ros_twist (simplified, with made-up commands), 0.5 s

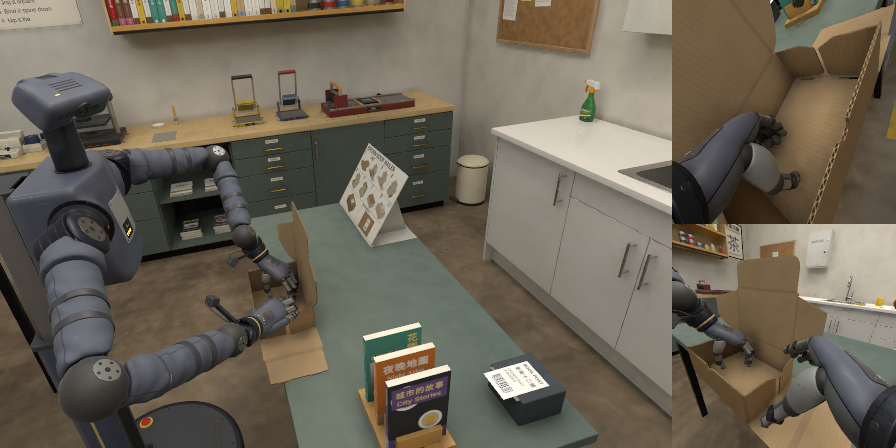R 431 -163 918, 8 68 -73, 89 28 36, 96, tips 15 -10 124, 21 103 125, 4 105 126, -13 103 122, -27 101 104. L 476 47 817, 0 0 -100, -79 61 0, 56, tips 15 -13 124, 21 -88 125, 4 -80 125, -12 -82 122, -28 -84 109. Base. Camera 390 -1094 1664, 22 86 -47, 96 -27 -6

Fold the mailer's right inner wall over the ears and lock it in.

right_twist: {linear: {x: -0.078, y: -0.124, z: -0.051}, angular: {x: -0.03, y: -0.67, z: 0.07}}
right_gripper: {position: 0.096}
right_thumb: {thumb_x: 0.000, thumb_y: 0.000, thumb_z: 0.000}
right_index: {index_x: 0.000, index_y: 0.007, index_z: -0.002}
right_middle: {middle_x: 0.000, middle_y: 0.000, middle_z: 0.000}
right_ring: {ring_x: 0.000, ring_y: 0.004, ring_z: 0.000}
right_little: {little_x: -0.002, little_y: 0.001, little_z: 0.000}
left_twist: {linear: {x: 0.000, y: 0.000, z: 0.000}, angular: {x: 0.00, y: 0.00, z: 0.00}}
left_gripper: {position: 0.041}
left_thumb: {thumb_x: -0.002, thumb_y: 0.006, thumb_z: 0.001}
left_index: {index_x: 0.000, index_y: -0.002, index_z: -0.001}
left_middle: {middle_x: 0.000, middle_y: 0.000, middle_z: 0.000}
left_ring: {ring_x: 0.000, ring_y: 0.000, ring_z: 0.000}
left_little: {little_x: 0.000, little_y: 0.000, little_z: 0.000}
cmd_vel: {linear: {x: 0.000, y: 0.000}, angular: {z: 0.000}}
